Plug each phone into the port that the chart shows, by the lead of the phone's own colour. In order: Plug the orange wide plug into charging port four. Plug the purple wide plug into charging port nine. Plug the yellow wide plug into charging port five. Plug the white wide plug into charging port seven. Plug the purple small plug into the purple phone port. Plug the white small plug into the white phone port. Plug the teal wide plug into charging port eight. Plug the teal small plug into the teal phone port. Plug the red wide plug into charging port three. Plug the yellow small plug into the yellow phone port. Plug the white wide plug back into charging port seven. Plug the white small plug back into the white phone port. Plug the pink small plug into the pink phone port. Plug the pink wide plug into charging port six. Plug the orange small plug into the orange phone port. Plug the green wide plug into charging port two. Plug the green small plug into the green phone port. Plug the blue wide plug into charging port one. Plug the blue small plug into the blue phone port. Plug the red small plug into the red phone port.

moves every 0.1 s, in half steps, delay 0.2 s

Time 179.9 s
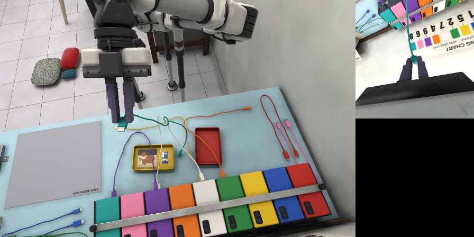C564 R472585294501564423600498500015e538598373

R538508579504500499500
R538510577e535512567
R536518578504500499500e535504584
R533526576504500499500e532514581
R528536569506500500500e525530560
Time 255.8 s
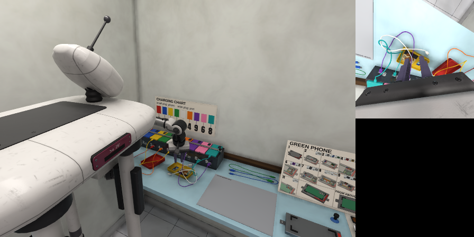C520 R504651489500598519400501491024e419589507

hold
R500500500500502500500
hold
hold
hold
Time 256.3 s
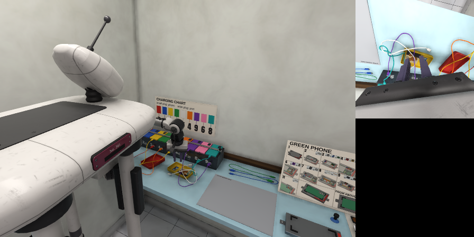C520 R503651489502598519400501508024e416591507

R496500522504508501503
R490502546510520500500e470502492
R484504576514532498500e449510488
R483506598518540496495e434520485
R480508611519546495500e426534481
R481508614520548493500e424540477
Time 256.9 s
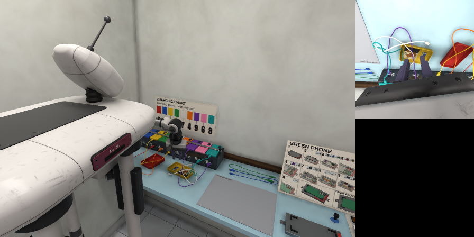C520 R501651498505597524402500520027e410592506

R484512613523548490500e428544475
R493520608523546487500e439552478
R509536587520540487500e461556488
R523550565518534486500e481560495
R536560548517528485500
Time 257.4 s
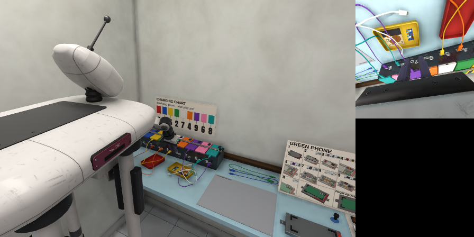C520 R497654526524591534419499558022e392602500

R541562539514526485500
R536562525510520487500
R528558516507516490500
R521550509505512494500e504536501
R516540505502508497500e506524502
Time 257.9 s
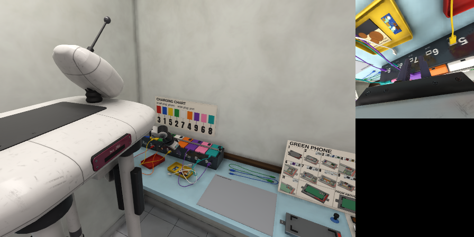C520 R504669539542583537436499577022e390618500

R510524500e506514502
Re502502501
hold
R500500500
hold
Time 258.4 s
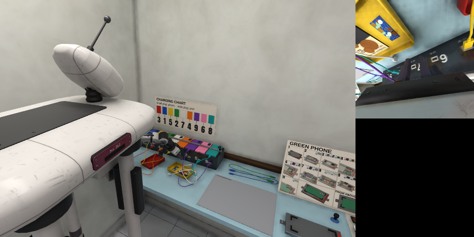C520 R507678540546581536441499581022e392624501

hold
R515504494499504502500
R530506488499506502500
R540510480499508502500
R540510480500506503500
R539508479500506503500
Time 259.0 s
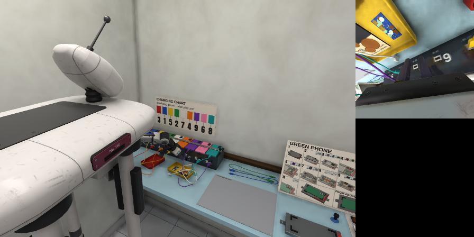C520 R511678539547582534443499582022e396625503

R536506480499504502500
R533504480
R532504482500502500500e529498512
R525510484
R515518487500502500500
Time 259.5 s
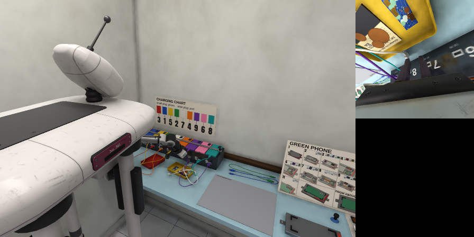C520 R520680534547582532446498584022e403626506

R507526490
R502526494
R500518497
hold
hold
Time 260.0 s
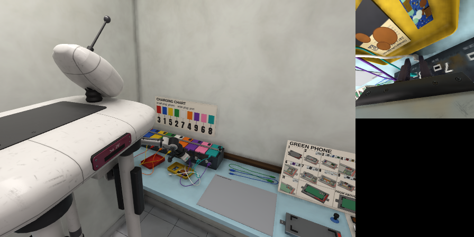C520 R524685531547582531447498585022e406628507

R500500500500500500478
hold
hold
hold
hold
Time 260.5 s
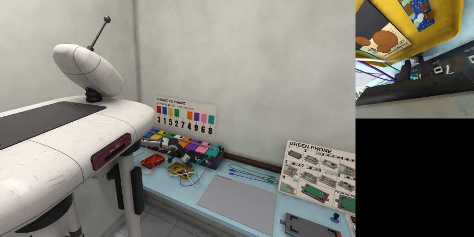C520 R523686531547582531447498585014e406629507

hold
hold
hold
R500484500
R498470503500498500500
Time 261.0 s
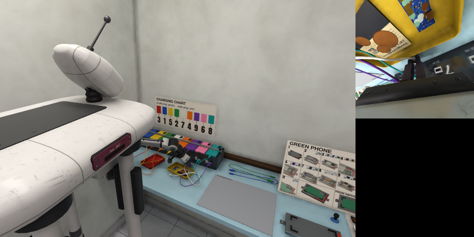C520 R523686531547582531447498585007e406629507

R484468511500490500500
R473476519500482500500e485482496
R461486528500476500500
R454492530500472500500
R450498532500468500500
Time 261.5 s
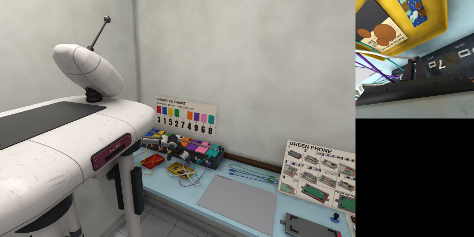C520 R521680533545582534442498581007e404626507

R452498534500468500500
R453500529499470502500e483498492
R455502523499470502500e485496493
R455502519500470500500e483500492
R455504516500470500500e486506492
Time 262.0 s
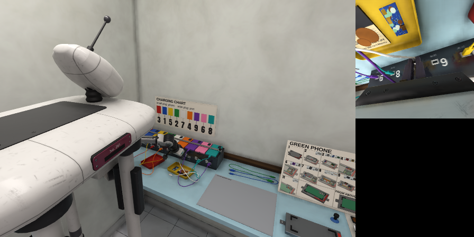C520 R508679541535582545422498563007e398626504

R455504516500470500500e488502493
R458506516499472502500
R465514513499476502500
R473522509500482500500
R485528506502490501500
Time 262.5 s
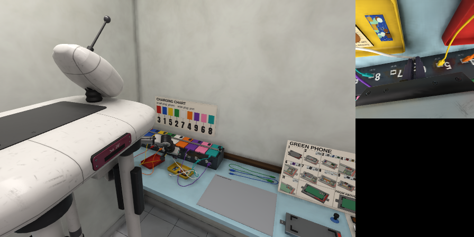C520 R496680545520582553408498539007e394627502

R495528504
R500518500
hold
hold
R500502500
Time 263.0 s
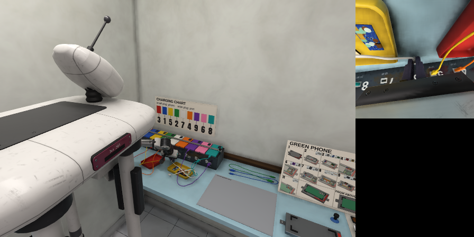C520 R493686546517582555405498533007e394631501

R500502500498500499524
R498500499
R498500499501500498500
hold
R501496498
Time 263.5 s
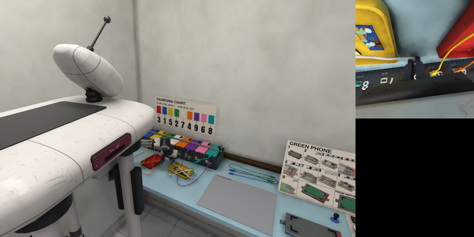C520 R493686546517582555405498533019e394631501

R501484498
R500470497
R497464498e496472502
R498466496e500474503
R500478497
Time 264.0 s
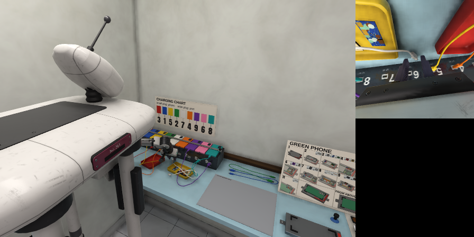C520 R493682546518582555405498533031e393630501

hold
hold
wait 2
R506502502500494500500
R509506504500490500500
R515508504500486500500
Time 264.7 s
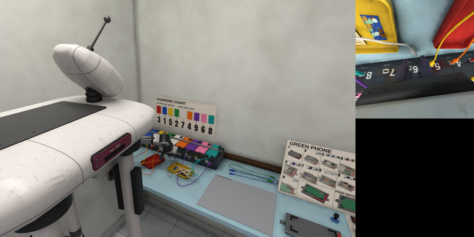C520 R493678545517582555405498532031e394627502

R515508504499482502500
R516508505499480502500
R516508505500482500500
R515510504500482500500
R512510504500484500500
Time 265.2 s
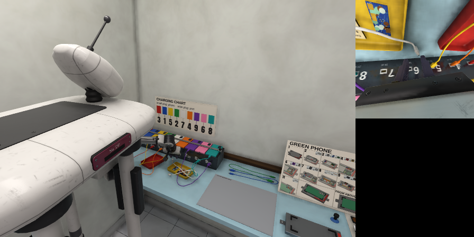C520 R496679546510582557402498520031e400628505

R508514503500490500500
R502518501
R494512501e496496499
R489502501e490494497
R483502502e482498494
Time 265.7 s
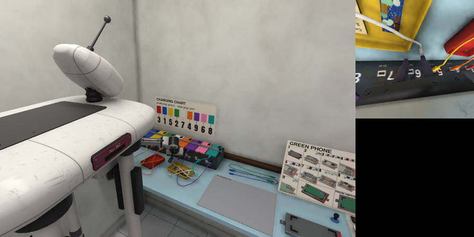C520 R499683547504582558400498509031e406631507

R482504501e485500493
R480508503
R485512503
R488514503
R489512501
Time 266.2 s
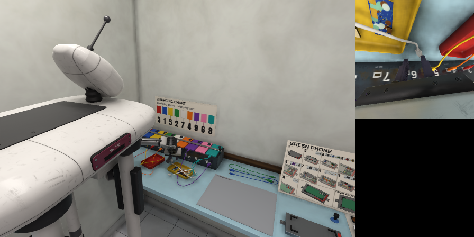C520 R495683547504582558400498509031e403630506

R493508500
hold
R497504500
R496504499
hold
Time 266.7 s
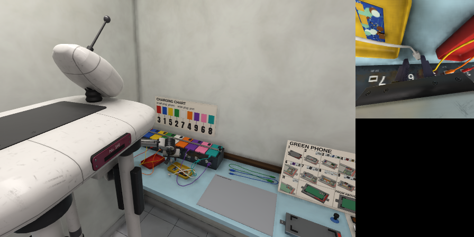C520 R493685548504581558400498509031e401631504

hold
R500496500
R497490500
R490494503
R483504502
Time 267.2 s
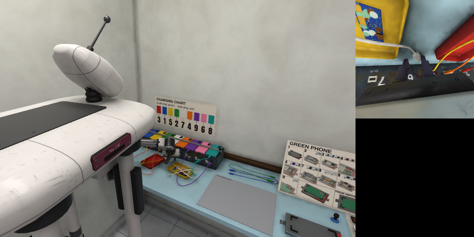C520 R492685548504582558400498509031e400631504

R487512500
R496516499
R500512500
hold
hold
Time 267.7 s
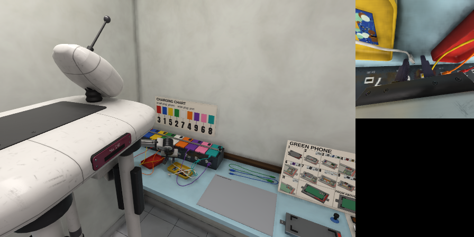C520 R490686548504582557400498509031e398632503

R500500500500500500469
hold
hold
hold
hold
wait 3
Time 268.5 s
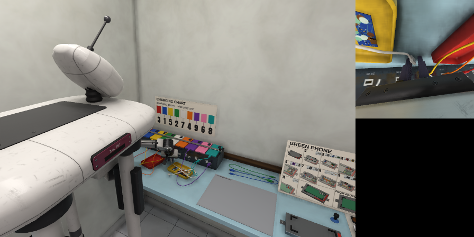C520 R490687548504582557400498509010e398632503

hold
hold
R500500500500500500515
hold
hold
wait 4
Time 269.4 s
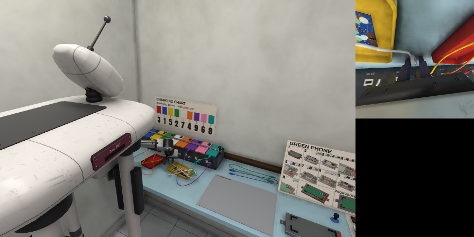C520 R490687548504582557400498509022e398632503

hold
R500488500
R500470500e502478504
R502464497495498506500
R503474492489496514500
R504486491484496521500
R504494491483496522500
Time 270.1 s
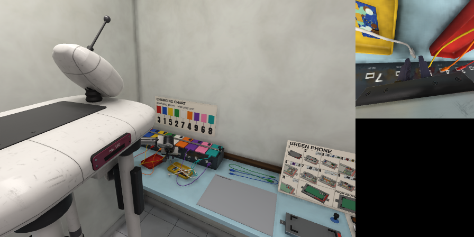C520 R490681548501583556400496508022e399629504

R504496488482496524500
R504496488482496524500
R504496488482498524500
R504496488483498525500e553472516
R504496488483500525500e556452515
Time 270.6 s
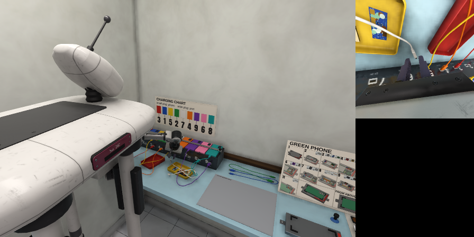C520 R491679545482589542403477507022e411624509

R506496489483500525500
R504498488484500528500
R505498486484502528500e564444506
R504498488486502525500e562426502
R503494492489502521500e557438498
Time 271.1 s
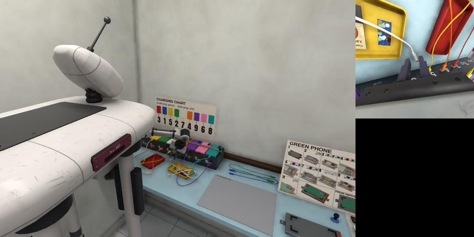C520 R493678541459587527412455513022e428613513

R502498494491502516500e537472498
hold
R501500498
hold
hold
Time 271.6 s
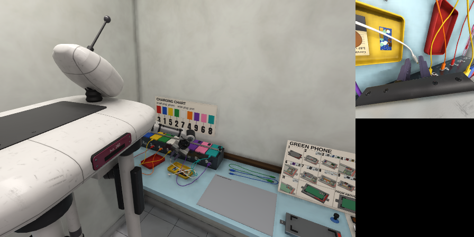C520 R493677540450584523417446517022e436605513

hold
hold
Re514470495
R500502500e523442490
Re531432486
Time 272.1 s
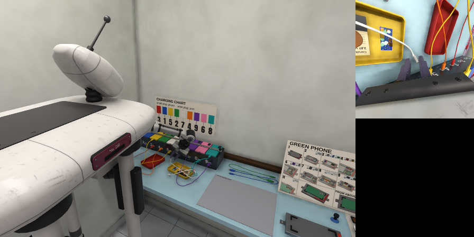C520 R493678540450584522417447517022e437603512

R501500498499500502500e533436483
Re536438480
R500500500e533446480
Re520468487
hold
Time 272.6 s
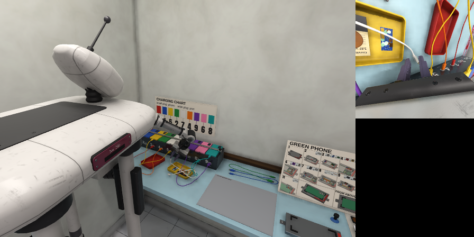C520 R493677540450584522417446517022e443589509

hold
hold
R498504499502496497488
R496510499502492494500e480514507
R494514498502490491500e471522511
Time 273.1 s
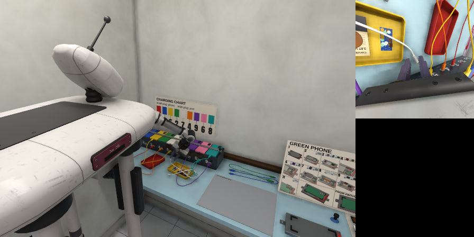C520 R493677540450584522417446517022e446585507

R493516500503488490500e467524510
R494514498504488488500e470518507
R493514500504488488500e470520507
R493516500503492492500e474524508
R492520501501494496500e480526507
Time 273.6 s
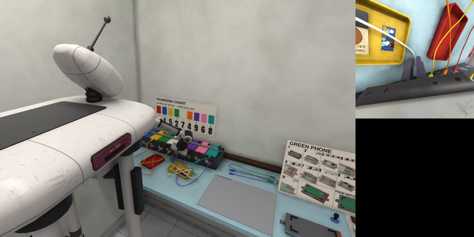C520 R492681540456587520412454507010e439590509

R490520503e486520505
R492518504
R495512504
hold
hold
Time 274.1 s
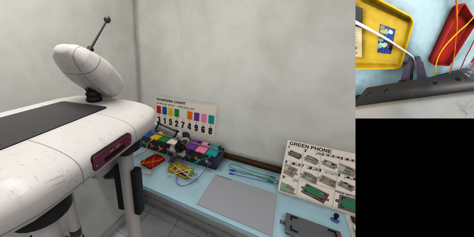C520 R489685540458589520410456503010e435595511

R497504500500500500490
hold
hold
hold
hold
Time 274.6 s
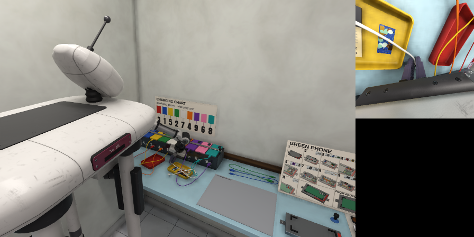C520 R489686540458589520410457503005e435595511

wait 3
R497494500500502493500
R496488502501504483500
R496480502502506474500
R497478500502506471500
R500478500500508470500
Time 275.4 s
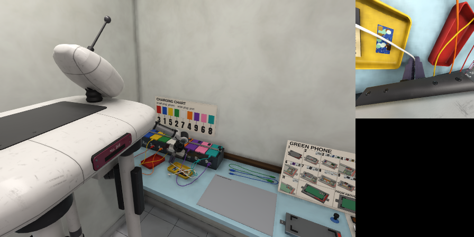C520 R489685540463591520408462504005e430594510

R503480500499510469500e429494484
R510480497497514465500e429498481
R518478493494516462500
R523478493493516460500
R523480493492516458500
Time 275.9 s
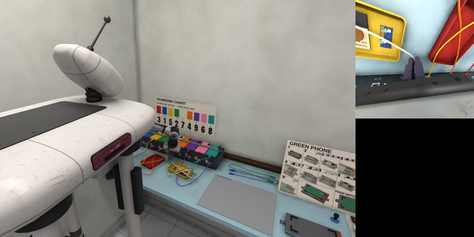C520 R489680540491597522402488513005e412592506

R523482493490518460500
R523482493490518460500e437546480
R527486491489516459500
R529490489488514460500
R531496489485514461500
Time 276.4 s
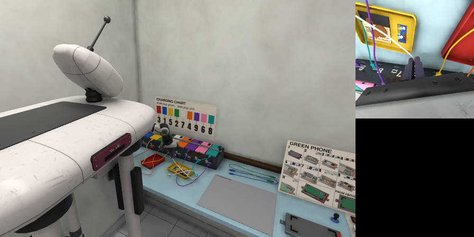C520 R495675538528595513407524527005e395601501

R531498489485512461500
R531498489484512462500
R533498490484512462500e494590488
R533500490484512462500e498588486
R529500492485510463500
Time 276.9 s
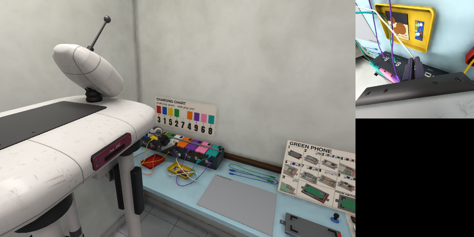C520 R504674534562578494427560532005e387627497

R526502495484508468500
R525504497485506471500
R526508499485504473500
R524510501487504475500
R521512506490504480500
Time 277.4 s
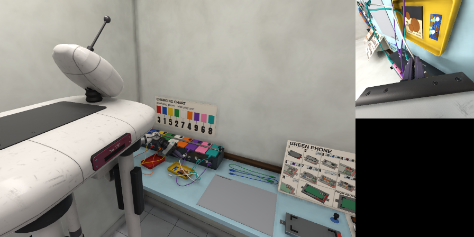C520 R511674533580557480449581528005e389644494

R517516508494502488500
R511512506
hold
R499500502
hold
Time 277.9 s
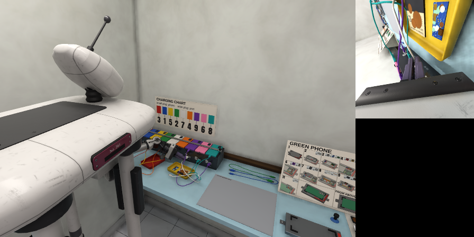C520 R516677534587543474462590522005e394656492

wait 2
R500502500
R503506500
R504510501497502500500
R504508501
R503504502
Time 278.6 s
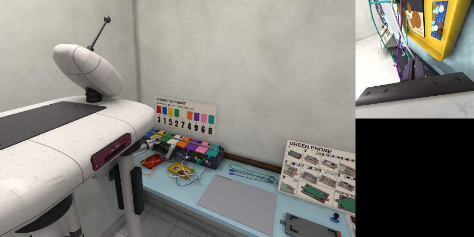C520 R516678534587543475462590522005e394656492

R503502502
R504500505e504492505
R505500506
R506500509
R507500510
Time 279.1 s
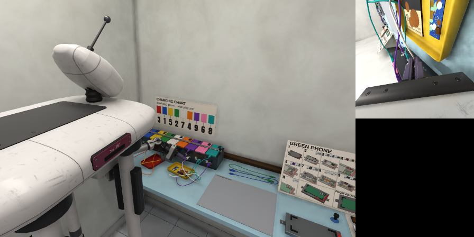C520 R517679535586543473462590522005e396656493

R507500513
R508500516
R507500518
R508500516
R506500515
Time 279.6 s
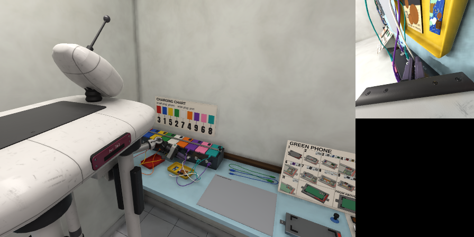C520 R518679536586543472462590522004e398655495

R505500514
R501500511
R500500507
hold
hold
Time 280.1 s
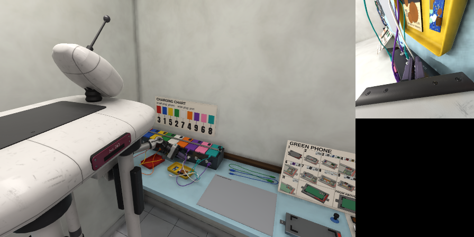C520 R518679537586543471462590522005e399655495

R500500500500500500500
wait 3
R499500502500500500514
R500500500500500500508
hold
R500500500
hold
hold
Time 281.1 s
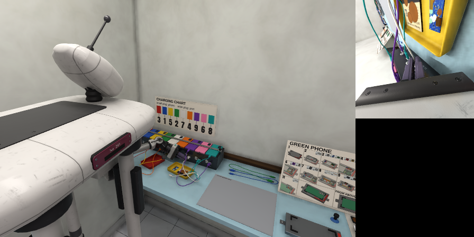C520 R519679537586543472462590522005e399656495

R499500502
R488492506500498500500
R473482509502496501500
R462476506508494509500
R458476498513492520514
R459476491517488531500e446414504
